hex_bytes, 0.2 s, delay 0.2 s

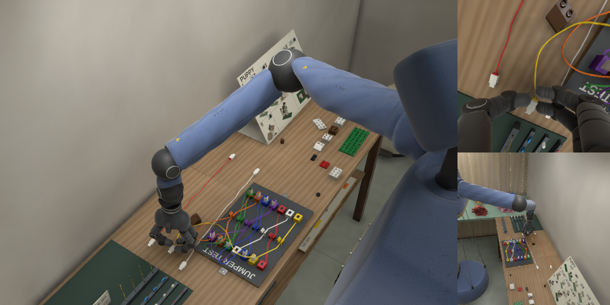R -188 1414 1032, -3 100 -4, 98 2 -20, 6, tips 0 -15 158, 15 12 158, -15 15 160. Base. Camera 1445, -1 69 72, 100 1 0

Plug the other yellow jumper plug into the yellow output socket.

8468466DA80780A81CFFF800800800800800800800800800800800800
